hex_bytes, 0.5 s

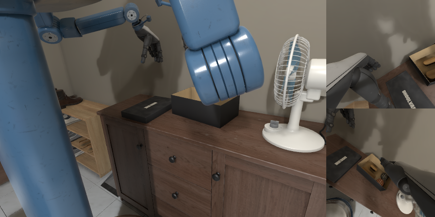R 96 119 796, -19 97 -14, 56 23 80, 40, tips 79 147 105, 37 200 143, 6 218 145, -25 206 139, -57 175 120. L -78 139 1165, -5 99 -11, -59 -12 -80, 136, tips 21 16 175, 30 -149 177, 6 -149 178, -18 -150 173, -40 -147 146. Camera 437, -3 37 93, 100 8 0

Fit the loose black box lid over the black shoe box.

CFC5529F8A2B8AF7B4B0E80080080080E8347C480080080080080080080080080087E76D93F7028407F1000800800800800800800800800800800800800800800800
